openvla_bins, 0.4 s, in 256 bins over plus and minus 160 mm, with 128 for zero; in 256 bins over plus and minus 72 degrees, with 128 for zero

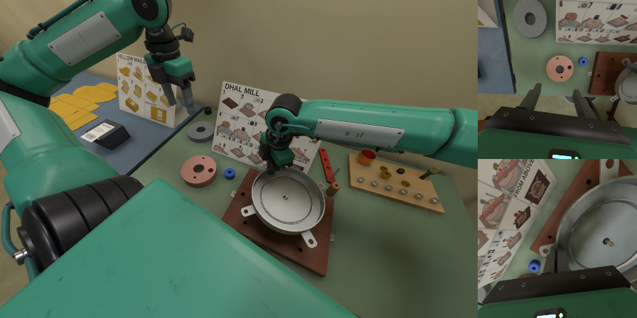R 104 35 516, 1 65 76, 33 71 -62, 3. L -164 -154 451, 0 64 76, 83 43 -36, 65. Base. Camera 549, 0 -64 -76

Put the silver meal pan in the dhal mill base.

127 147 150 128 128 128 1 128 128 128 128 128 128 150 128 128 128
